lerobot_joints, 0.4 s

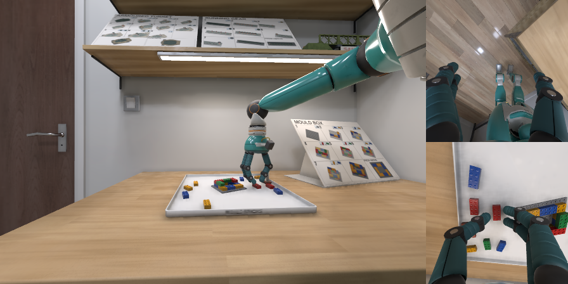R joints 98 117 -88 106 105 -72 -51, 392 -523 36, 0 1 -100, 50 87 1, 21, tips 0 -20 146, 12 19 147, -12 18 147. L joints 138 69 -84 103 -63 95 -26, 470 156 219, 0 0 -100, 0 -100 0, 126, tips 0 75 145, 12 -74 147, -12 -74 147. Torso joints 384. Base. Head -46 0. Camera 158 -65 161, 70 -72 0, -72 -70 0
{"right_j1.pos": 98.0, "right_j2.pos": 116.9, "right_j3.pos": -87.5, "right_j4.pos": 106.1, "right_j5.pos": 105.2, "right_j6.pos": -71.7, "right_j7.pos": -50.8, "right_grip.pos": 17, "right_thumb_x.pos": 0.0, "right_thumb_y.pos": -19.8, "right_thumb_z.pos": 145.8, "right_index_x.pos": 11.5, "right_index_y.pos": 18.6, "right_index_z.pos": 147.0, "right_middle_x.pos": -11.5, "right_middle_y.pos": 18.3, "right_middle_z.pos": 146.7, "left_j1.pos": 137.8, "left_j2.pos": 69.4, "left_j3.pos": -84.5, "left_j4.pos": 103.3, "left_j5.pos": -63.3, "left_j6.pos": 95.1, "left_j7.pos": -25.8, "left_grip.pos": 100, "left_thumb_x.pos": 0.0, "left_thumb_y.pos": 75.1, "left_thumb_z.pos": 145.4, "left_index_x.pos": 11.5, "left_index_y.pos": -74.1, "left_index_z.pos": 146.5, "left_middle_x.pos": -11.5, "left_middle_y.pos": -74.1, "left_middle_z.pos": 146.5, "t1.pos": 384.0, "forward.pos": 0.0, "left.pos": 0.0, "turn_left.pos": 0.0, "pan.pos": -45.8, "tilt.pos": -0.1}

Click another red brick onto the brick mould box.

{"right_j1.pos": 97.2, "right_j2.pos": 116.4, "right_j3.pos": -88.1, "right_j4.pos": 106.1, "right_j5.pos": 104.8, "right_j6.pos": -70.3, "right_j7.pos": -50.1, "right_grip.pos": 17, "right_thumb_x.pos": 0.0, "right_thumb_y.pos": -20.3, "right_thumb_z.pos": 145.8, "right_index_x.pos": 11.5, "right_index_y.pos": 18.7, "right_index_z.pos": 146.9, "right_middle_x.pos": -11.5, "right_middle_y.pos": 18.8, "right_middle_z.pos": 146.7, "left_j1.pos": 137.8, "left_j2.pos": 69.4, "left_j3.pos": -84.5, "left_j4.pos": 103.3, "left_j5.pos": -63.3, "left_j6.pos": 95.1, "left_j7.pos": -25.8, "left_grip.pos": 100, "left_thumb_x.pos": 0.0, "left_thumb_y.pos": 75.1, "left_thumb_z.pos": 145.4, "left_index_x.pos": 11.5, "left_index_y.pos": -74.1, "left_index_z.pos": 146.5, "left_middle_x.pos": -11.5, "left_middle_y.pos": -74.1, "left_middle_z.pos": 146.5, "t1.pos": 384.0, "forward.pos": 0.1, "left.pos": -0.1, "turn_left.pos": 0.0, "pan.pos": -45.7, "tilt.pos": -0.1}
